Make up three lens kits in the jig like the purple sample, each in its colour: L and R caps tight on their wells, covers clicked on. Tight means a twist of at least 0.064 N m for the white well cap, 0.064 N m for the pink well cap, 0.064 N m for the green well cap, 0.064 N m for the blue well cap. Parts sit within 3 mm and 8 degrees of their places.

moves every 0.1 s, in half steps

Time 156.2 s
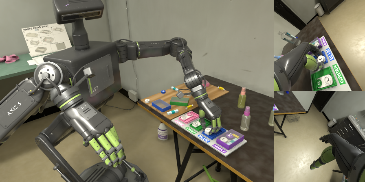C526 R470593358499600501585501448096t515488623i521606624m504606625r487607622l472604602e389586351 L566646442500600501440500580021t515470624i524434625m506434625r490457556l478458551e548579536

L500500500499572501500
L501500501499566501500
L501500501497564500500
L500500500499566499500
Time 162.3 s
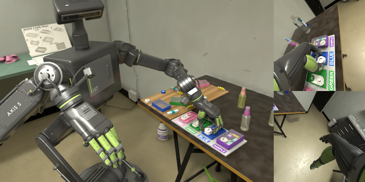C526 R470593358499600501585501448096t515488623i521606624m504606625r487607622l472604602e389586351 L566646441500600499409501542032t515477624i524430625m506430625r491460566l479461559e542608529

L500500503i500505500m500505500
Lt500496500i500505500m500505500
Lt500501500i500505500m500505500
L499498501t500499500i500501500m500501500
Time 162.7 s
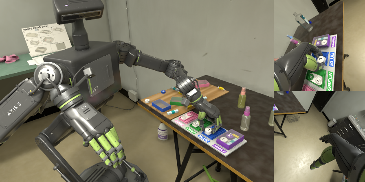C526 R470593358499600501585501448096t515488623i521606624m504606625r487607622l472604602e389586351 L566646442501600500408501538024t515474625i524436626m506436626r491460566l479461559e542608528

Lt500492498i499502499m500502499r500500499
Lt501484496i499504498m500504498r500500497l500500497
Lt502481495i499507498m500507497l501500497
Lt502484496i499508498r500500497
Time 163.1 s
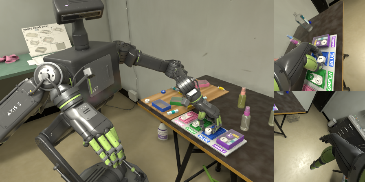C526 R470593358499600501585501448096t515488623i521606624m504606625r487607622l472604602e389586351 L566646441501600500408501538021t515472624i524435625m506436625r491460564l479461557e542608528

L500498503500518500500t501484496i499509498m500508497r500500497l501499498
L499498501500552500500i498510497l500500498
L500498503499578501500r500500497l500500498
L500498503499590501500t501484495i498509497r499500497l500500498e504464549
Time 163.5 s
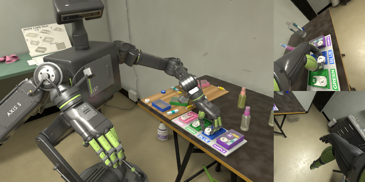C526 R470593358499600501585501448096t515488623i521606624m504606625r487607622l472604602e389586351 L566646441501600500425500566021t515472624i524436625m506436625r491460561l479460555e542606534

L500498503499592501500
L501498501499588501500t501483495i499508498r500499497l500499498
L501498501497588500500
L501498501499586499500
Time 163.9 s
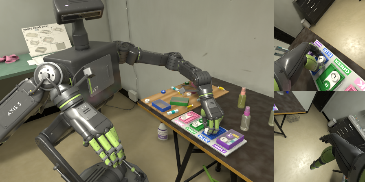C526 R470593358499600501585501448096t515488623i521606624m504606625r487607622l472604602e389586351 L566646441500600500481500598021t515472624i524436625m506436625r490460558l479459552e543600538

L500496500500586500500r499499499l500499499
L500496500499572501500t501490497i499505498m500505498r500499500
L497498500497542500500t500498500i500501500m500501500r500500501l500500501
Lt500502500i500498500m500498500r500501501l500501501
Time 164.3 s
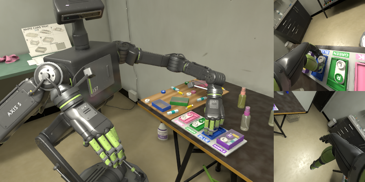C526 R470593358499600501585501448096t515488623i521606624m504606625r487607622l472604602e389586351 L566646441500600500530500595022t516473624i524436625m506436625r490459557l478458552e544600531

Lt500503500i500496500m500496500r500501500
L500498503t500505500i500494500m500493500r500500501l500501501
Lm500494500r500500502l500500502
Lt499502500r500499505l501502503
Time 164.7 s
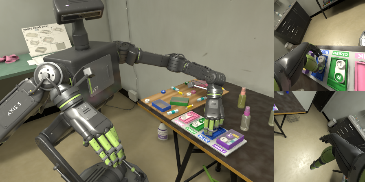C526 R470593358499600501585501448096t515488623i521606624m504606625r487607622l472604602e389586351 L566646441501600500530500595033t516477625i524430626m506430625r490460559l478460553e544600531

Lm500499500r500500504l501501505
L499496501500486500500
L500496503500454500500r500500502
L501496504500428500500r500500502l500500502
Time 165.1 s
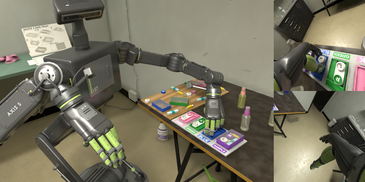C526 R470593358499600501585501448096t515488623i521606624m504606625r487607622l472604602e389586351 L566646441501600500516500599034t515478624i524429626m506429625r490460563l479461558e544600534

L497498503500418500500e487514530
L496498501500416500500r500500502e479546510
L497498500500406500500e467580487
L501498501500394500500e469580463
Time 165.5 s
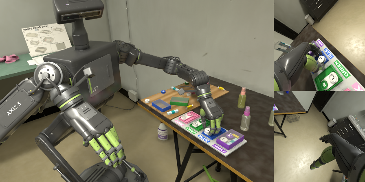C526 R470593358499600501585501448096t515488623i521606624m504606625r487607622l472604602e388586351 L566646441500600500454500589034t515478624i524429626m506429625r491460565l479461559e540609537

L501500501499392499500
L500500503500404497500t500498500i499502500m500501500
L499500501501434499500t500495500i499506500m500505500
L499500501500470500500t500495500
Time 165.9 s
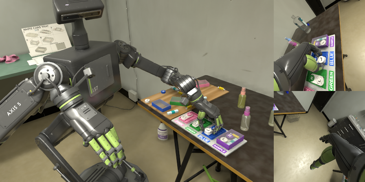C526 R470593358499600501585501448096t515488623i521606624m504606625r487607622l472604602e388586351 L566646442501600499409501541030t515476624i524431626m506430625r491460566l479461559e536618527

Lt500495500i500506500m500505500
Lt500495500i500506500m500505500
Lt500501500i500501500m500505500
Lm500503500
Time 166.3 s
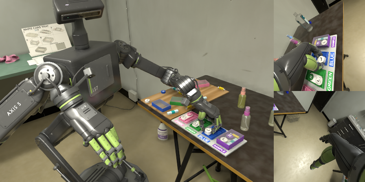C526 R470593358499600501585501448096t515488623i521606624m504606625r487607622l472604602e388586351 L566646442501600499408501538023t515474625i524435626m506436626r491460566l479461559e536618526

Lt501491498i499505498m500502499
Lt502484496i499508498m500504498r500500497l500500497
Li499508498l501500497
hold
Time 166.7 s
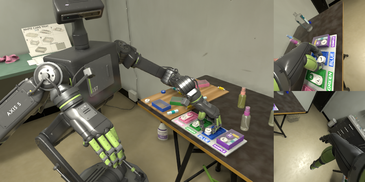C526 R470593358499600501585501448096t515488623i521606624m504606625r487607622l472604602e388586351 L566646442501600499408501538021t515472624i524435626m507436625r491460563l479461557e536618526

L500498503500522500500t501487497i499509498r499500497l501499498
L500498503501554501500m499505498l501500498
L500498503500580500500t501486496r500500497l500500498
L501498501500594500500t501485496i499509497m500506498r500499497l500500498e513462549
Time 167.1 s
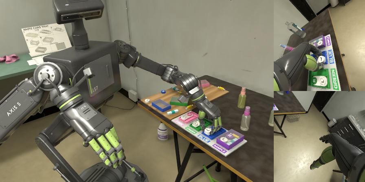C526 R470593358499600501585501448096t515488623i521606624m504606625r487607622l472604602e388586351 L566646441501600500426500568021t515472624i524436626m506436625r490460560l479461555e537615532

L501498501500598500500t502482495i498511497m500507497l500500498
L501498501499598501500r500499497l500499498
L501498501499594501500l500499498
L501498501497590500500r500499498
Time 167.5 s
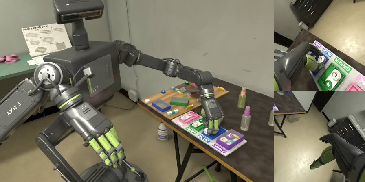C526 R470593358499600501585501448096t515488623i521606624m504606625r487607622l472604602e388586351 L566646441501600501480499598021t515472624i524436626m506437625r490459558l479460553e540609535

L500498500497586500500
L500498500499558501500r499499499l500499499
L499496501500524500500
hold
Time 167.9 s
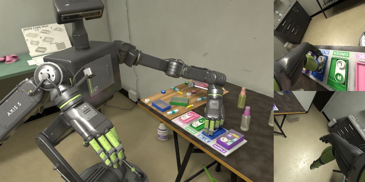C526 R470593358499600501585501448096t515488623i521606624m504606625r487607622l472604602e388586351 L566646441500600500530500595021t515472624i524436626m506437625r490458556l478459551e542607529

hold
hold
hold
hold
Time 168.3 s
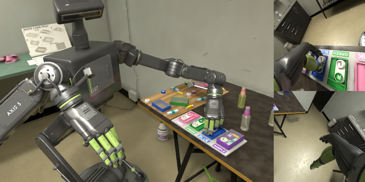C526 R470593358499600501585501448096t515488623i521606624m504606625r487607622l472604602e388586351 L566646441501600500530500595021t515472624i524436626m506437625r490458556l478458551e542607529

hold
L499498501t502485496i499510497m500505498r500499500
Lt501494499i499504499m500502499
Lt500501500i500499500m500499500r500501500
Lt500503500i499497500m500497500r500501500
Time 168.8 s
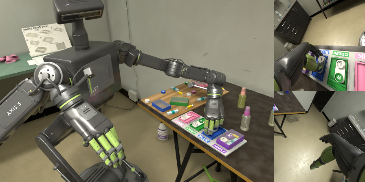C526 R470593358499600501585501448096t515488623i521606624m504606625r487607622l472604602e388586351 L566646441501600500530500595022t514473625i524436626m506436625r490457556l478458551e542607529

Lt500504500i500495500m500495500
Lt500505500i500492499m500493500r500501504l500501503
Lt501503500i500495499m500495500r500501503
Lt501501500r500501507l501502506
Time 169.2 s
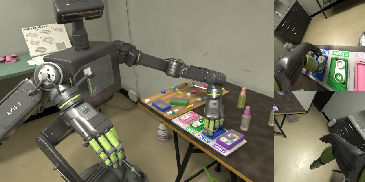C526 R470593358499600501585501448096t515488623i521606624m504606625r487607622l472604602e388586351 L566646441501600500530500595034t515478625i524428625m506429625r490459559l478459553e542607529

L499498501500498500500i500501500
L500498500500470500500l500500503
L499498501500436500500r500500502l500500502
L497498503499412499500r500500502e480526537
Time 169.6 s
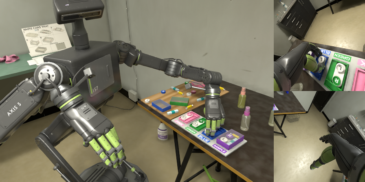C526 R470593358499600501585501448096t515488623i521606624m504606625r487607622l472604602e388586351 L566646441500600500507500600034t515478625i524429625m506429625r490459564l478460558e541608533

L496496501499402499500r500500502e466560511
L499498501500402500500l501500501e463566489
L500500503500406500500t500497500i500502500m500502500
L501500501499434499500t500494500i500505500m500504500
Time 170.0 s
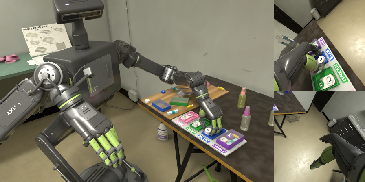C526 R470593358499600501585501448096t515488623i521606624m504606625r487607622l472604602e388586351 L566646442501600500441500581033t515477625i524429625m506429625r490460566l479461559e535619533

L500500500499470499500i500505500m500504500
Lt500495500i500505500m500504500
Lt499500500i500505500m500504500
Li500501500m500504501
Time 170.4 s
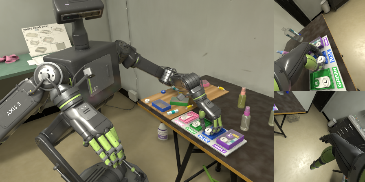C526 R470593358499600501585501448096t515488623i521606624m504606625r487607622l472604602e388586351 L566646441501600499431502572024t515473625i524434626m506433625r490459566l479461559e534620531

Lt500500499m500505500
Lt501496499i500502499m500500499
Lt501487497i499507498m500503498r500500499l500500499
Lt501482496i499509498m500506497r500500497l500500497
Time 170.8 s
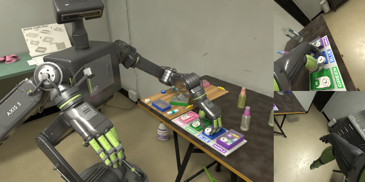C526 R470593358499600501585501448096t515488623i521606624m504606625r487607622l472604602e388586351 L566646441501600499431501572023t515473624i524436625m506435625r490459566l479461559e534620531

L499498501500502500500t501484496l501500497
L499498501500524500500t502483495i498510497m500508497r500500497
L500498503501554501500r500500497l501499498
L501498504501578501500t502482495i498510497l500500498
